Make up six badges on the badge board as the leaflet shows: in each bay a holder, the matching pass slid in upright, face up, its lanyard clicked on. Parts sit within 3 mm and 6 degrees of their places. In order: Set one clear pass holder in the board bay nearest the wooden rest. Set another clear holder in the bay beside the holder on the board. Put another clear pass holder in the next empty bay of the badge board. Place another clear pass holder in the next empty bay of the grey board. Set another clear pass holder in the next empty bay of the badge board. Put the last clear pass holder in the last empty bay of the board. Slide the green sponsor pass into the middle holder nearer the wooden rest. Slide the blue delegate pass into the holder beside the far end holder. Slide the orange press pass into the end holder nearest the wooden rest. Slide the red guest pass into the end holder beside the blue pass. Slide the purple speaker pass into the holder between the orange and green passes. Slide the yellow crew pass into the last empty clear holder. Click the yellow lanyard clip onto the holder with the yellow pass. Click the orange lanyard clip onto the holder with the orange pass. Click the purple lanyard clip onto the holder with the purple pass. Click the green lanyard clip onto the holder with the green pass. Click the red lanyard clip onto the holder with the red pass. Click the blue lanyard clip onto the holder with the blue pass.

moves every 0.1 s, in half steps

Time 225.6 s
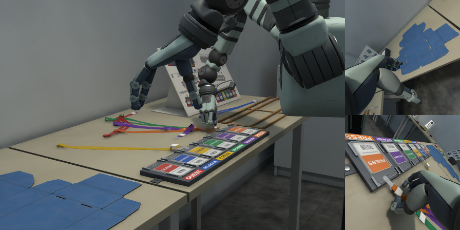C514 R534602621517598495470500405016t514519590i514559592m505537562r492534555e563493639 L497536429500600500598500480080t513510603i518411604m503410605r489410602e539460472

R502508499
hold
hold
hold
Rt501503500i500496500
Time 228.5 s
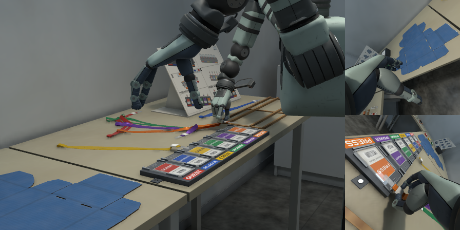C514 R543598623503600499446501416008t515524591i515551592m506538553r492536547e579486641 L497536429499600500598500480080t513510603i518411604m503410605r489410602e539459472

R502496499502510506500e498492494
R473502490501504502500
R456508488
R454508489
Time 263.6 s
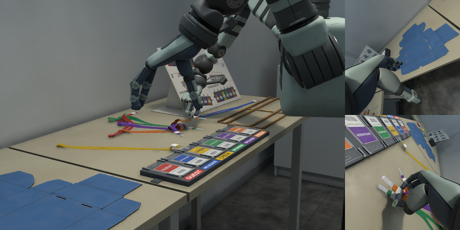C514 R518594628501600501442501419007t514524591i515551592m505538553r492536547e568490639 L497536429500600500598500480080t513510603i518411604m503410605r489410602e539460472

R560506473
R554508475
R548512477499498498500
R541512482
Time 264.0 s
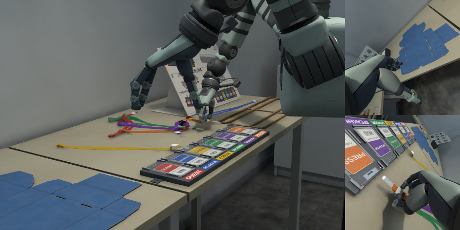C514 R529597623501600501442501418007t514524591i515551592m505538553r492536547e572487639 L497536429499600500598500480080t513510603i518411604m503410605r489410602e539460472

R537510483
R533508483
R520506490
R509502496
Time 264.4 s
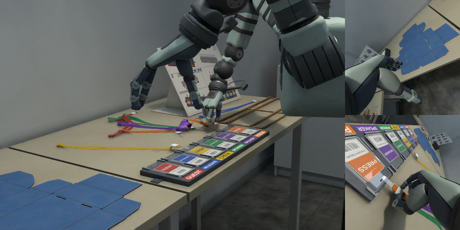C514 R534598621501600501443501418007t514524591i515551592m505538553r492536547e573487639 L497536429499600500598500480080t513510603i518411604m503410605r489410602e539460472

hold
Rt502507497
hold
hold
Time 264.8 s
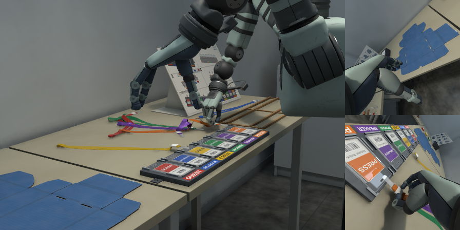C514 R534599621501600500443501418007t515524591i515551592m505538553r492536547e573487639 L497536429500600500598500480080t513510603i518411604m503410605r489410602e539460472

hold
R502500499505498504500
R502504499508496507500e501502502
R502508499506496505500
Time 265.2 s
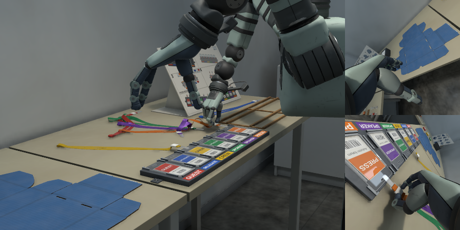C514 R534599621499600504444502417007t516524591i515551592m505538553r492536547e573487639 L497536429499600500598500480080t513510603i518411604m503410605r489410602e539460472

R502510499
R502508499
hold
hold
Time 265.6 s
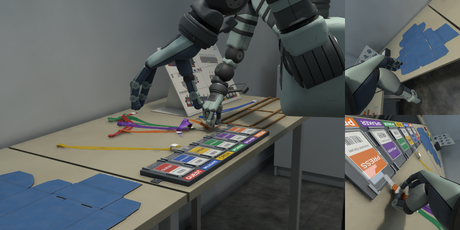C514 R534601621498600504444503417007t516524591i515551592m505538553r492536547e572488640 L497536429500600500598500480080t513510603i518411604m503410605r489410602e539460472

hold
Rt500504498i501496498
Rt501500500i500499500
Rt500499500i500501500
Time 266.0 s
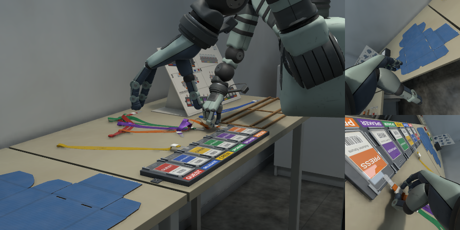C514 R534601621498600504444503417008t516524591i515551592m505538553r492536547e572488640 L497536429500600500598500480080t513510603i518411604m503410605r489410602e539460472

hold
Rt500498500i500502500
Rt499497500i499504500m500500501r500499501
Rt499494500i499507500m500499504r500499504
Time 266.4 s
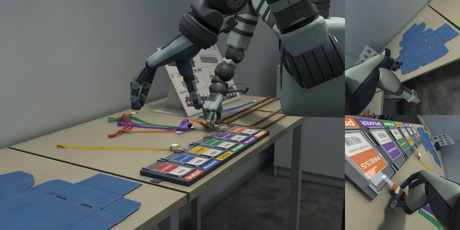C514 R534601621498600504444503417012t515521591i515554592m505537553r492535547e572488640 L497536429500600500598500480080t513510603i518411604m503410605r489410602e539460472

Rt499496500m500500505r500498505
Rt499499500m500500505r500499506
Rm500500505r500499505
R503496500m500500504
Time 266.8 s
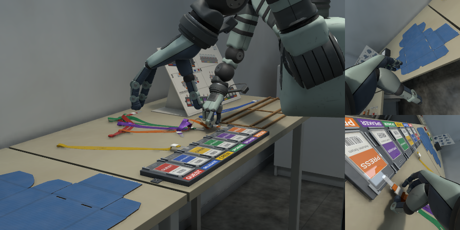C514 R534601621498600504444503417016t514519591i514559592m505537560r492534554e572488640 L497536429500600500598500480080t513510603i518411604m503410605r489410602e539460472

R503494500m500500503
R503486500m500500502
R503480500
R503480500
